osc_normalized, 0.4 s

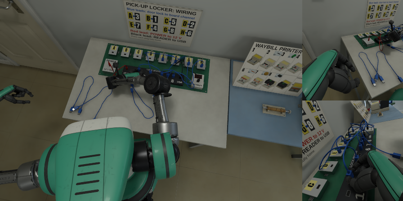R 597 -150 60, 73 -32 -60, -36 -93 7, 3, tips 16 35 123, 15 61 125, 7 45 63, -10 43 56, -22 42 51. L 424 431 215, -19 -58 -79, -92 38 -5, 9, tips 15 -29 124, 15 -64 126, 7 -43 74, -10 -40 66, -21 -39 59. Base. Camera 43 -156 1061, 32 -4 -95, -14 -99 0

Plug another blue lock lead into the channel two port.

[0.001, 0.000, -0.020, 0.000, 0.000, 0.000, 1.00, 0.000, 0.022, -0.003, 0.004, -0.027, -0.009, 0.000, 0.000, 0.000, 0.000, 0.000, 0.000, 0.000, 0.000, 0.000, 0.000, 0.000, 0.000, 0.000, 0.000, 0.000, 0.80, 0.000, 0.000, 0.000, 0.000, 0.000, 0.000, 0.000, 0.000, 0.000, 0.000, 0.000, 0.000, 0.000, 0.000, 0.000, 0.000, 0.000, 0.000]
